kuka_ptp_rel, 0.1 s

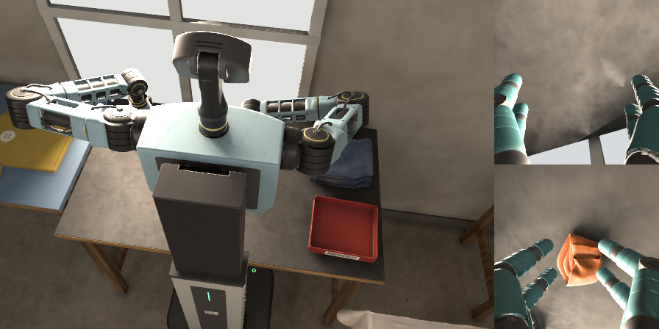R joints 72 31 -104 120 -123 82 113, 345 -71 870, 13 -6 -99, -94 32 -14, 46, tips 19 -32 131, 19 31 131, -19 31 131, -19 -31 131. L joints 73 86 -94 134 -106 76 115, 327 304 931, 0 0 -100, 41 91 0, 112, tips 19 66 131, 19 -66 131, -19 -66 131, -19 66 131. Torso joints 760. Base. Camera -549 -138 2048, 57 6 -82, 13 -99 2

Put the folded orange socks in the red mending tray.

R: PTP_REL {A1 -0.96, A2 -4.00, A3 0.03, A4 -3.05, A5 -1.00, A6 1.05, A7 2.14}
R: GRIP(49.2)
